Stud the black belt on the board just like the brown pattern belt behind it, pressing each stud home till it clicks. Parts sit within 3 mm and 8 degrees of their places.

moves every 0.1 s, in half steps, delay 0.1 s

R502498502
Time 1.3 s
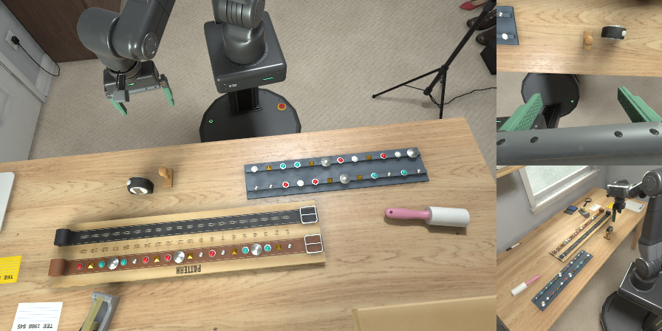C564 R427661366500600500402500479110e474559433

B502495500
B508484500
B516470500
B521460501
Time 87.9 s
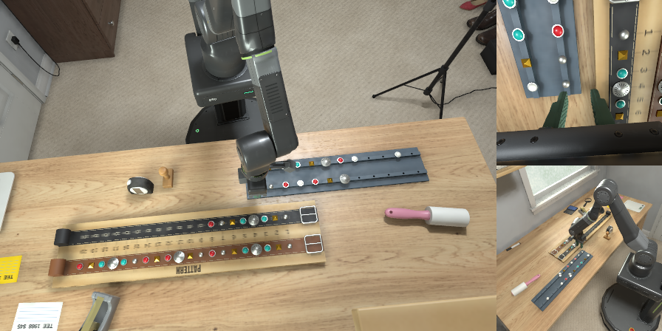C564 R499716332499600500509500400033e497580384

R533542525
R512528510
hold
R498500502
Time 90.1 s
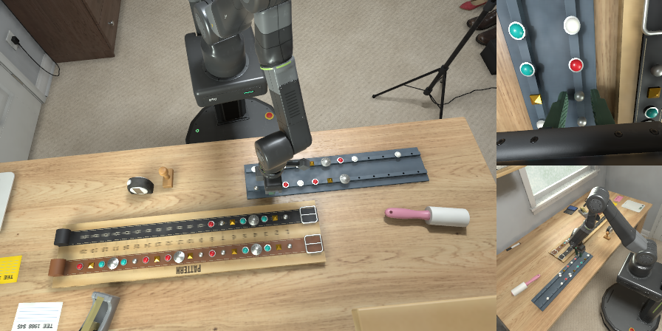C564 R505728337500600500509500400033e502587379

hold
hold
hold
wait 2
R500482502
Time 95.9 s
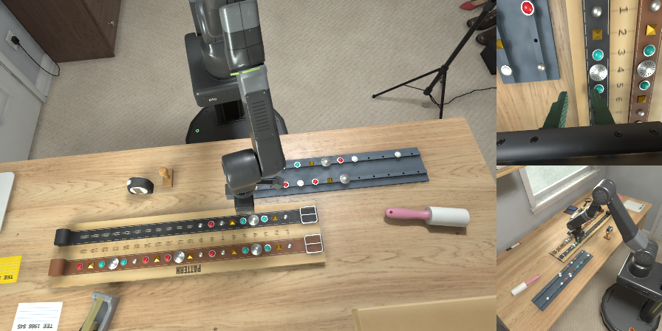C564 R492714320499600500509500400032e492582379

R604498538
R604498538
R604500538
R604500538
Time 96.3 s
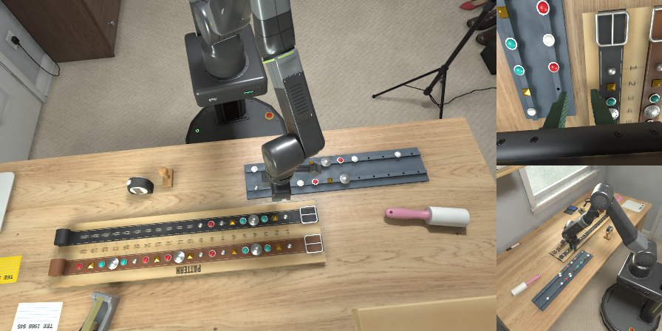C564 R515713328499600500509500400032e504582385

R604500538
R604502538
R604512536
R596524535
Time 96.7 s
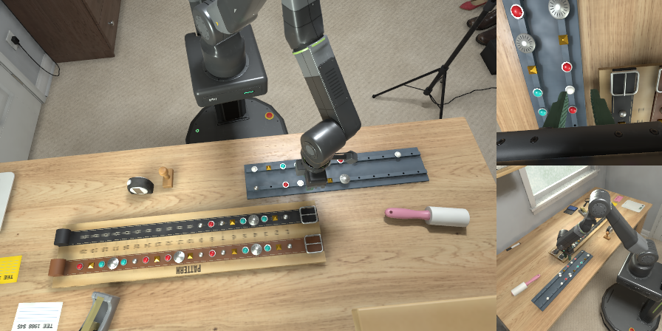C564 R538714336499600500509500400032e516584391

R568538526
R539544515
R515530505
R503508504
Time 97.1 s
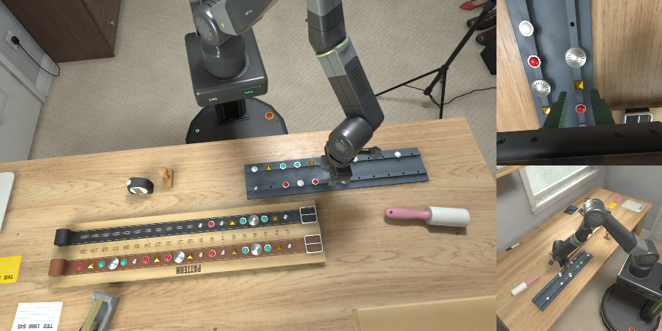C564 R551723341499600500509500400032e525590390

hold
hold
R498512500
R498524500
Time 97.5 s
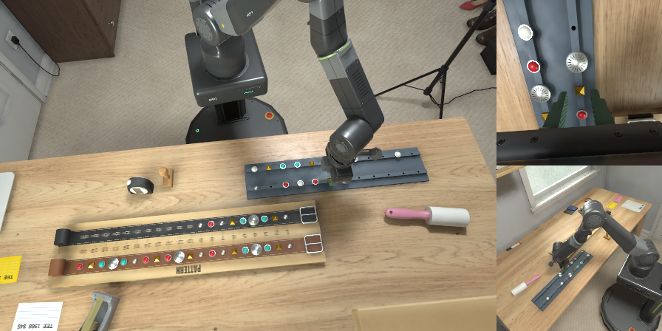C564 R551723341500600500509500400032e525591390

R498524500
R498514500
R498506502
hold
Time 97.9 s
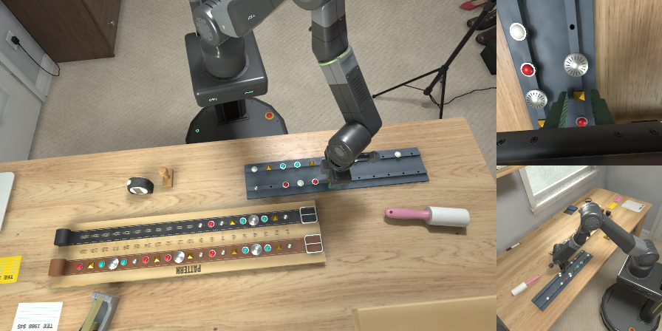C564 R551728341500600500509500400032e526593388

hold
R498498500500500500468
hold
hold
hold
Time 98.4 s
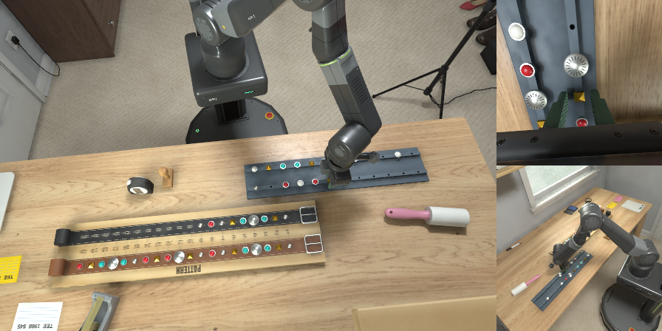C564 R551728341500600500509500400032e527593388

hold
hold
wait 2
R498484502
R496466501
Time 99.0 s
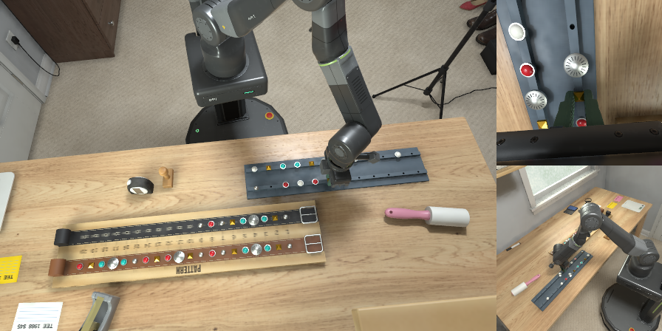C564 R551728341500600500509500400014e526593389

R481448495
R461440489
R433448480
R410466474
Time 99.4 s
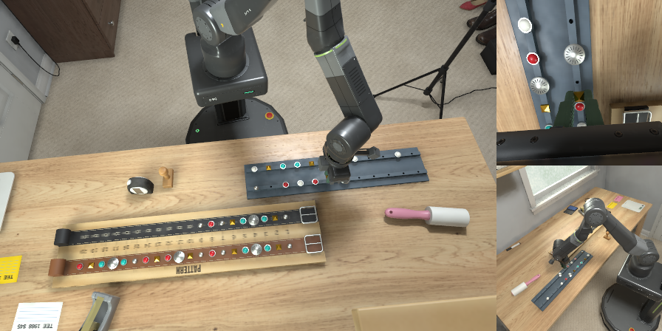C564 R546717339500600500509500400014e518585391

R399482470
R397492468
R397496468
R397498468
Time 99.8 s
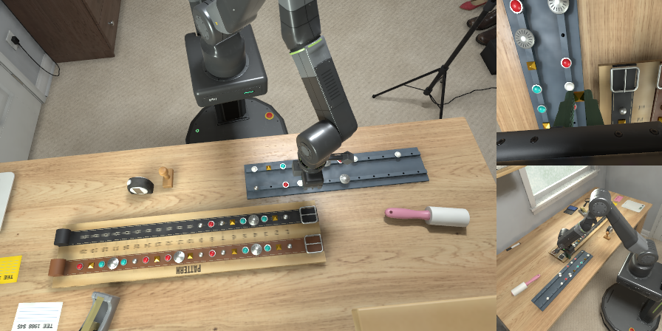C564 R524714332500600501509500400014e506582386

R397500468
R397500468
R397498468
R397498468
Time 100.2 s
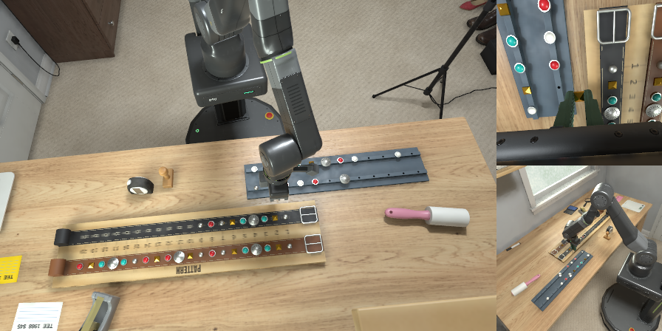C564 R502714325500600500509500400014e494582381

R397498468
R397498468
R397498468498500500500
R399500468
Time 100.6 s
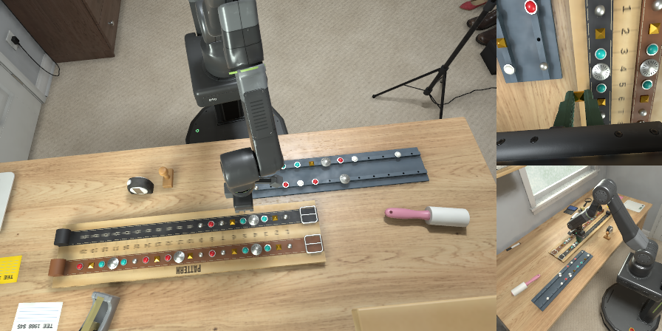C564 R480713317500600500509500400014e482583375

R399500470
R399502468
R399508468
R403518471
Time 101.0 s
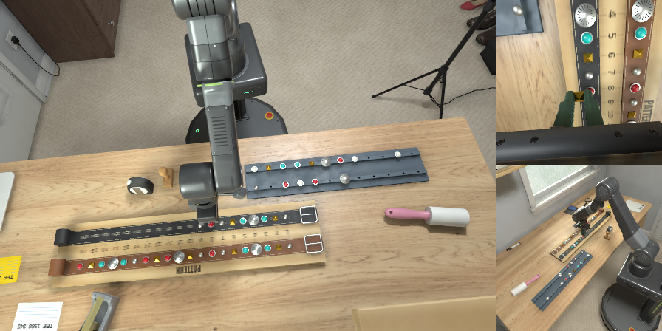C564 R458714310501600500509500400014e470587370

R427528479
R455534488
R481524495
hold
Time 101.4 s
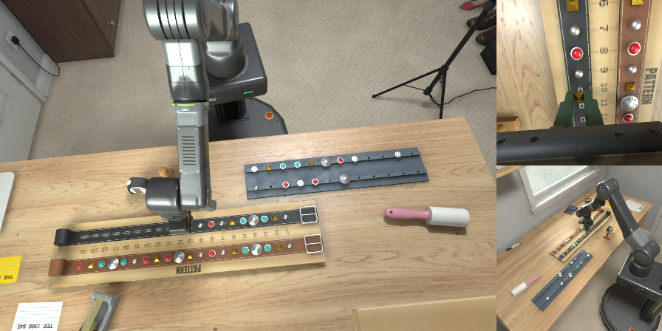C564 R445721306500600500509500400014e464593365

hold
hold
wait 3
R502498502
hold
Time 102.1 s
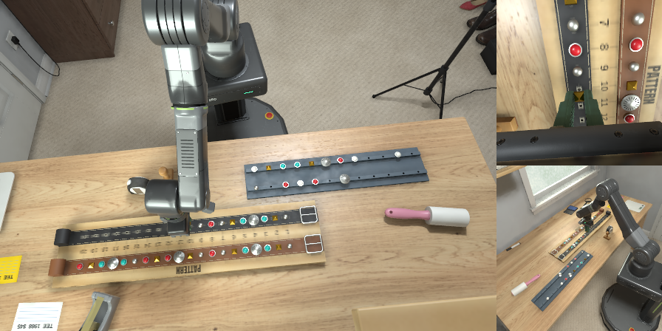C564 R445721306500600500509500400014e464593365

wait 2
R502510502
R502520502
R500520502
R500512502
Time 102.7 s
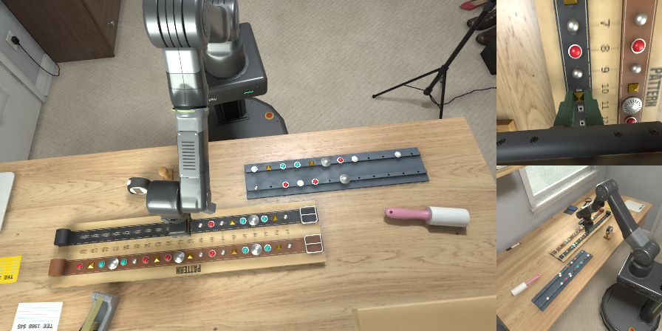C564 R445724306500600500509500400014e464595363

R500508502
R500508502
R500508502
R500506502
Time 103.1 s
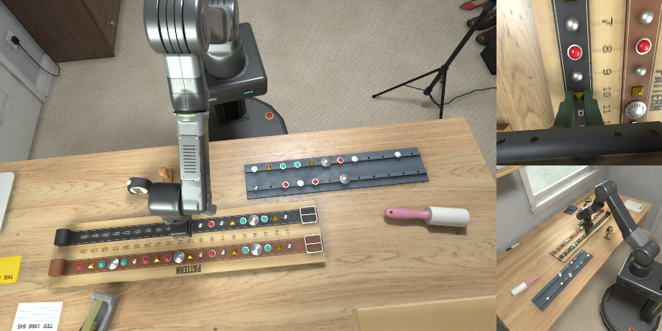C564 R445726306500600500509500400014e464596362

R502504502
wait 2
R502502502500500500515
R502498502500500500532
hold
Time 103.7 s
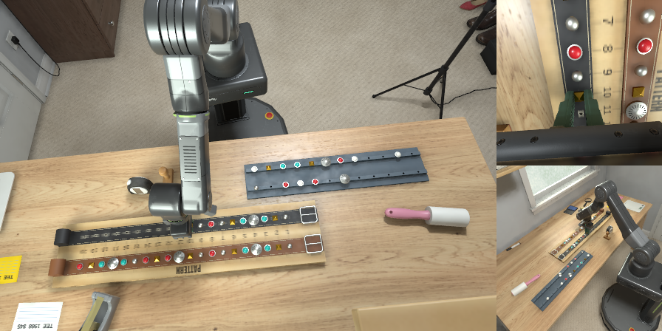C564 R445726306500600500509500400014e464596362

hold
hold
R500494502
R500482502
